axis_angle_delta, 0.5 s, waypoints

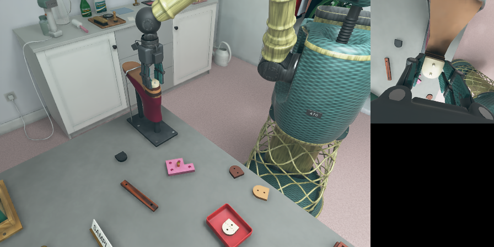R 481 -611 283, 0 0 -100, -94 34 0, 45. Camera 1185 -94 804, -67 -35 -65, -47 88 1

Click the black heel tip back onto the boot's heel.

position: 0.0 0.0 -0.1; rotation: -0.76 0.31 -0.57 0.6; gripper: 6.4
